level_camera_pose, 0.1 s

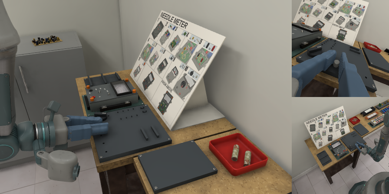R -133 411 539, 86 23 46, 47 -1 -88, 13. Base. Camera 431, -1 50 86, 100 3 0
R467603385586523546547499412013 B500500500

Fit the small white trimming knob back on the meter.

R467601385586523546547499412000
